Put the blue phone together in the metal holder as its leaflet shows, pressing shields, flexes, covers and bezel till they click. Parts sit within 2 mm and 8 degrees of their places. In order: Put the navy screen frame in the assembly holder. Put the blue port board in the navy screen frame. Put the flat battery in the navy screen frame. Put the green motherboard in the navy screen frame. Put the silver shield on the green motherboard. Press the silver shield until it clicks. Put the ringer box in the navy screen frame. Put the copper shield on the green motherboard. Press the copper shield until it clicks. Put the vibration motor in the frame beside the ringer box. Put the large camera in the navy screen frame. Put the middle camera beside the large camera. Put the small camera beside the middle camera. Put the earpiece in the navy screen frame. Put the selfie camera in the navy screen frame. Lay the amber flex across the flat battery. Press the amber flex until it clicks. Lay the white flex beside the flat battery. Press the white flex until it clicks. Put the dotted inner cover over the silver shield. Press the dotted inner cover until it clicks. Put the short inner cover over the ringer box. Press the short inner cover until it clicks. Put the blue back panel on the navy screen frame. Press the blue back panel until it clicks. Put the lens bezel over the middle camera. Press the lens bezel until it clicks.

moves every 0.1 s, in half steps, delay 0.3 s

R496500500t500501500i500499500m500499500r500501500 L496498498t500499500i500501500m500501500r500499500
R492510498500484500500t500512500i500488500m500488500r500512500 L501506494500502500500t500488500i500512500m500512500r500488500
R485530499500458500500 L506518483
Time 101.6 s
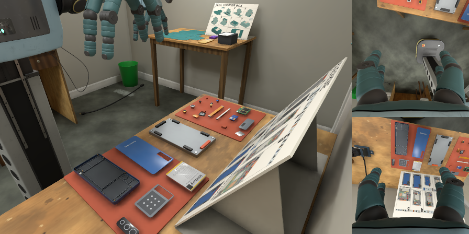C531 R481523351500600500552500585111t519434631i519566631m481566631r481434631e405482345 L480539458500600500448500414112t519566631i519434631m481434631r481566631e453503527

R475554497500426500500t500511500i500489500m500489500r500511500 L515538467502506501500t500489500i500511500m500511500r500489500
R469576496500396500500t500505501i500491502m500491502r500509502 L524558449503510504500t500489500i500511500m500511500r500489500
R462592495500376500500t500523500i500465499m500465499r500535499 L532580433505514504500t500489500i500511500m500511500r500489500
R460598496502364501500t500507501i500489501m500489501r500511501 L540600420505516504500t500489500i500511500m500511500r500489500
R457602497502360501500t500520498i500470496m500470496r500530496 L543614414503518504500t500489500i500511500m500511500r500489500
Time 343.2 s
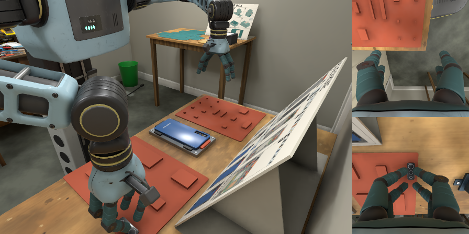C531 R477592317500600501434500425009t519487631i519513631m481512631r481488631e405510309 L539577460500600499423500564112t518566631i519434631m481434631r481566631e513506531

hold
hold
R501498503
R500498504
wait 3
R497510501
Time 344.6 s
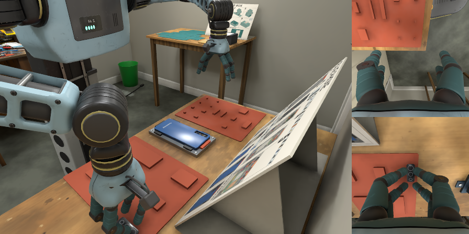C531 R476595317500600500434500425009t519487631i519513631m481512631r481488631e406511309 L539577460500600499423500564112t518566631i519434631m481434631r481566631e513506531

hold
hold
Rt500505500i500495500m500495500r500505500
hold
Rt500505500i500495500m500495500r500505500
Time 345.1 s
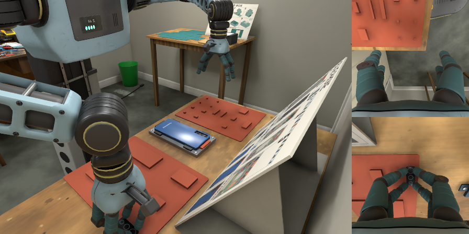C531 R476598317501600500434500425009t519487631i519513631m481512631r481488631e407512309 L539577460500600499423500564112t518566631i519434631m481434631r481566631e513506531

Rt500505500i500495500m500499500r500506500
Rt500503499i500495498m500496498r500504498
Rt500504497i500492496m500493496r500507496
Rt500504497
R498492499
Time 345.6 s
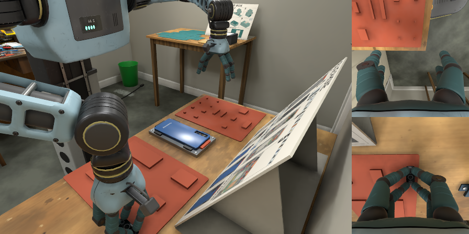C531 R476598317501600500434500425002t519491632i519510632m481510632r481492632e407512309 L539577460500600499423500564112t518566631i519434631m481434631r481566631e513506531

R497484501r500507497
R499478502
R499478502
R499482502
hold
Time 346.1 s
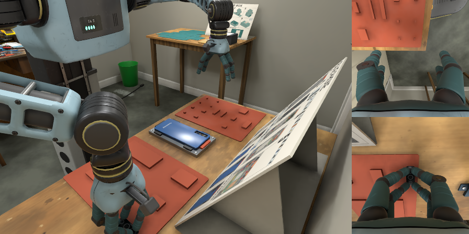C531 R476598317501600500434500425002t519491631i519510631m481510631r481491631e406512309 L539577460500600499423500564112t518566631i519434631m481434631r481566631e513506531

hold
hold
hold
R499482502
R505466509
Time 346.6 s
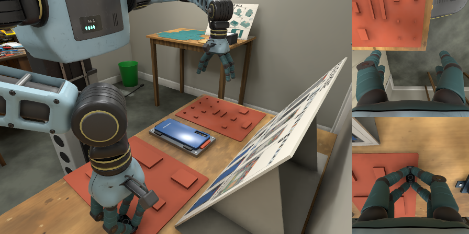C531 R476595317501600500434500425002t519491631i519510631m481510631r481491631e405511309 L539577460500600499423500564112t518566631i519434631m481434631r481566631e513506531

R527454531e523484498
R552452558e556482498
R575456584e591482503
R591462603e608480509
R595472616 Le502496496
R594480624
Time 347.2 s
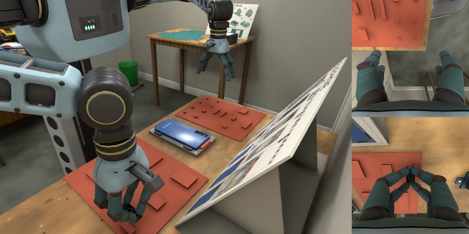C531 R481588322501600500434500425002t519491631i519510631m481510631r481491631e411508308 L539577460500600499423500564112t518566631i519434631m481434631r481566631e513506531

R589490631
R584498635500498500500
R577506641
R569514643
R563520647503498499500
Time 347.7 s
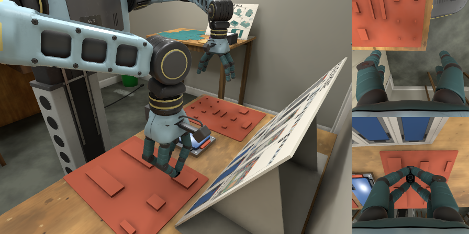C531 R498584342500600499434499425002t519491631i519510631m481510631r481491631e431506312 L539577460500600499423500564112t518566631i519434631m481434631r481566631e513506531

R557524646
R549524640
R541524628
R527530597
R517534563
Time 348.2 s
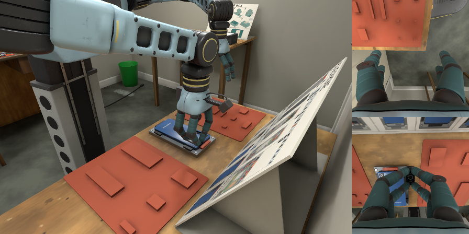C531 R514587373499600499435499424002t519491631i519510631m481510631r481491631e458510329 L540577460500600499423500564112t518566631i519434631m481434631r481566631e513506531

R508528530
R501516512
hold
hold
hold
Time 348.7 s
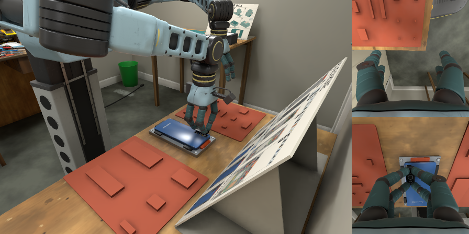C531 R519592389499600500435499424002t519491631i519510631m481510631r481491631e466514339 L540577460500600499423500564112t518566631i519434631m481434631r481566631e513506531

hold
hold
R497498496
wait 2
R496500498
hold
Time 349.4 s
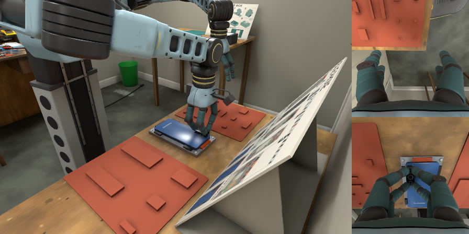C531 R519593389500600500435500424002t519491631i519510631m481510631r481491631e466514339 L540577460500600499423500564112t518566631i519434631m481434631r481566631e513506531

hold
R498504499500498500500
R497508501
R497510501
R497510501
R498506499
hold
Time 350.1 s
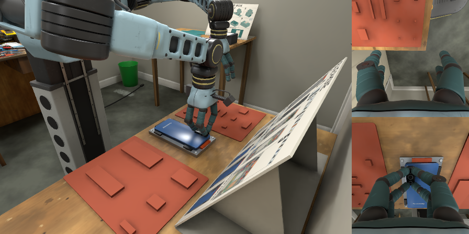C531 R519594389500600500436500423002t519491631i519510631m481510631r481491631e466515339 L540577460500600499423500564112t518566631i519434631m481434631r481566631e513506531

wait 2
Rt500504498i500493497m500493497r500506497
Rt500501499i500497498m500497499r500502499
Rt500498500i500501500m500501500r500498500
Rt500497500i500503500m500502500r500497500
Rm500503500r500497500
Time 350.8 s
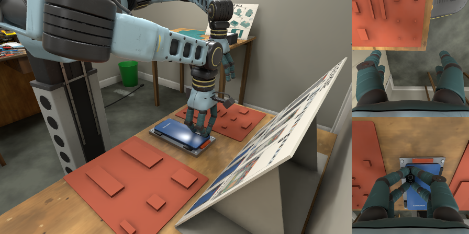C531 R519595389500600500436500423002t519491631i519509631m481510631r481491631e466515339 L540577460500600499423500564112t518566631i519434631m481434631r481566631e513506531

hold
R498496499m500501500
R498492499
R496490498
hold
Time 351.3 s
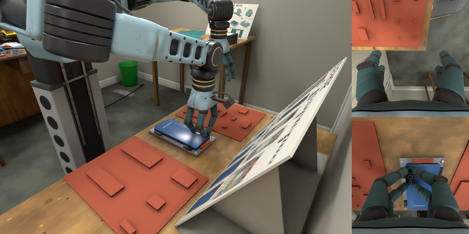C531 R519595389500600500436500423008t519488631i519512631m481512631r481488631e466515339 L540577460500600499423500564112t518566631i519434631m481434631r481566631e513506531

hold
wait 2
R498498499500498500500t500504500i500494500m500496500r500505500
R500500500501498498500
Rt500504500m500496500r500505500
Rt500505500i500495500m500495500r500505500
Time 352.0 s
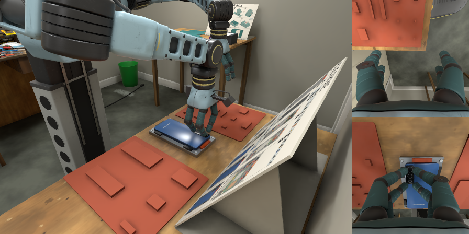C531 R519594389500600500436500423008t519488631i519512631m481512631r481488631e466515339 L540577460500600499423500564112t518566631i519434631m481434631r481566631e513506531

Rr500504500
Rt500502499i500495498m500497499r500504499
R496504498t500504499i500492497m500494498r500506498
R496512498t500504498r500507497
R498516499
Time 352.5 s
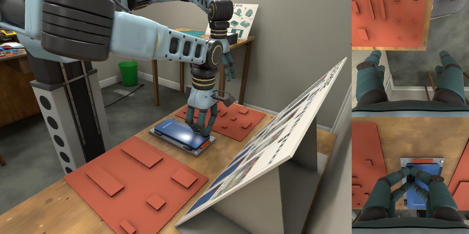C531 R519594389500600500437500423000t519493631i519507632m481507631r481493632e466515339 L540577460500600499423500564112t518566631i519434631m481434631r481566631e513506531

R498518499
R498518499
Rt500506497i500490495m500491496r500509496
Rt500512494i500482490m500482491r500517491
Rt500516492i500475485m500476486r500524486
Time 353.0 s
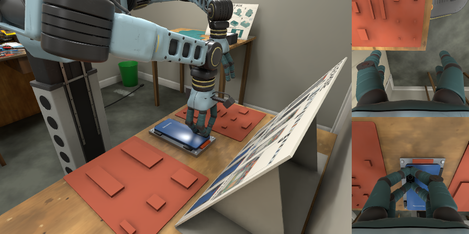C531 R519595389501600500437501423000t519493631i519505631m481507631r481495631e466515339 L539577460500600499423500564112t518566631i519434631m481434631r481566631e513506531

R498514499500498500500
hold
Rt500515492
hold
R498512499i500477486m500478487r500522487
R498496499t500499501i500494498m500494498r500505498
R498476499t500465506i500532506m500531506r500468506
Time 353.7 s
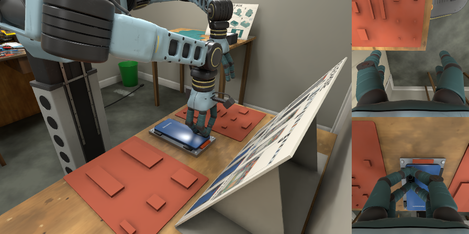C531 R519595389501600500437501422000t519494630i519504631m481506631r481496630e466516339 L539577460500600499423500564112t518566631i519434631m481434631r481566631e513506530

R498440499500500500500t500444502i500558502m500557502r500442502
R498404499t500444498i500559499m500557499r500442499
R496382500t500467495
R496376500t500488496m500518495
R496392498
R496416498
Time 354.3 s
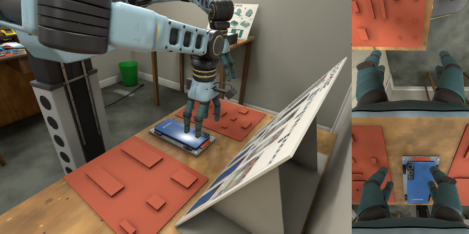C531 R519586389501600500437501422098t519440633i519555635m481555635r481446635e465512338 L540577460500600499423500564112t518566631i519434631m481434631r481566631e513506531

R498448499
hold
hold
hold
hold
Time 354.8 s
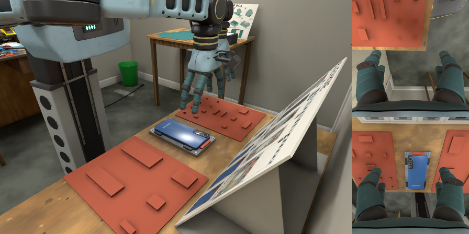C531 R519568389501600500437500422111t519434631i519566631m481566631r481434631e464503336 L540577460500600499423500564112t518566631i519434631m481434631r481566631e513506531

hold
hold
hold
hold
hold
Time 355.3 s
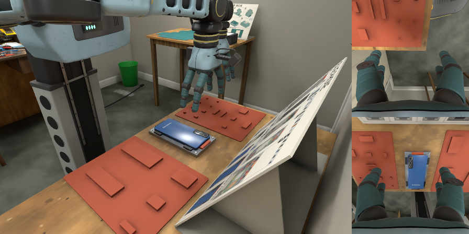C531 R519568389500600500437500422111t519434631i519566631m481566631r481434631e464503336 L540577460500600499423500564112t518566631i519434631m481434631r481566631e513506531

hold
hold
hold
hold
hold
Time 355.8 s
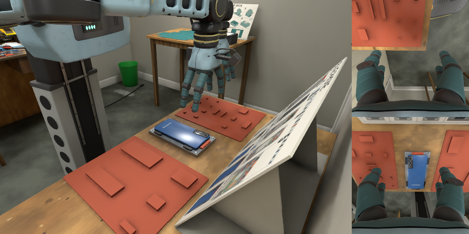C531 R519568389500600500437500422111t519434631i519566631m481566631r481434631e464503336 L540577460500600499423500564112t518566631i519434631m481434631r481566631e513506531

done
